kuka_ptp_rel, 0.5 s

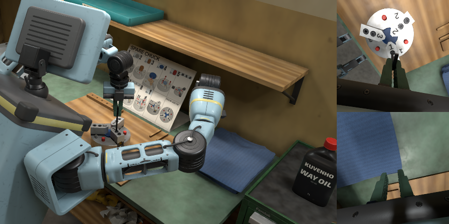R joints 131 42 -83 73 -87 106 -58, 600 -322 162, 0 -1 -100, -100 0 0, 22. L joints 164 1 -111 90 134 -77 125, 428 -50 193, 1 2 -100, 77 -64 -1, 6. Torso joints 354. Base. Camera -377 -901 893, 69 52 -50, 65 -75 11

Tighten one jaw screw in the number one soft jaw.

R: PTP_REL {A1 -0.02, A2 -0.01, A3 -0.01, A4 -0.07, A5 -0.01, A6 -0.02, A7 -0.06}
L: PTP_REL {A1 -5.16, A2 1.38, A3 5.31, A4 0.42, A5 -6.21, A6 -3.31, A7 -1.27}
L: GRIP(0.0)
